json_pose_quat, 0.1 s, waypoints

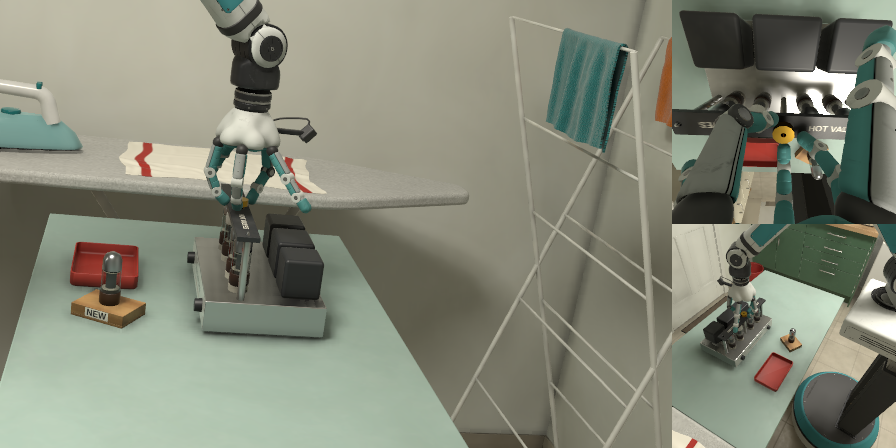R 552 269 179, 0 0 -100, -73 -68 0, 33, tips 0 -24 146, 111 -36 131, 15 20 147, -15 20 147, -113 -37 129. Camera 481 -1260 603, 15 95 -28, 98 -11 14
{"arm": {"position": [0.552, 0.269, 0.179], "rotation": [0.000, 0.917, -0.399, -0.002], "gripper": 0.033, "thumb": [0.000, -0.024, 0.146], "index": [0.111, -0.036, 0.131], "middle": [0.015, 0.020, 0.147], "ring": [-0.015, 0.020, 0.147], "little": [-0.113, -0.037, 0.129]}}

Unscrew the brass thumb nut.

{"arm": {"rotation": [0.000, 0.916, -0.402, -0.002], "gripper": 0.035, "thumb": [0.000, -0.026, 0.146], "index": [0.113, -0.037, 0.129], "middle": [0.015, 0.021, 0.147], "ring": [-0.014, 0.020, 0.147], "little": [-0.113, -0.037, 0.130]}}
